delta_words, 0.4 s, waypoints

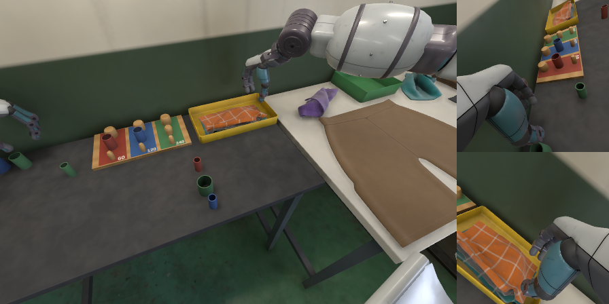R 98 403 645, 0 100 0, -53 0 85, 52, tips 21 22 153, 30 94 154, 6 94 154. L -619 420 417, 1 100 0, -63 1 -78, 48, tips 21 -24 153, 30 -92 155, 6 -92 155. Head -32 49. Camera 531, 0 75 66, 100 0 0

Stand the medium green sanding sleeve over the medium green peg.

R right 0 open 1t500500500i500500500m500499500 L left 52 down 20 near 14 ccw 2 tipleft 1 close 1t500501500i500500500m500500500
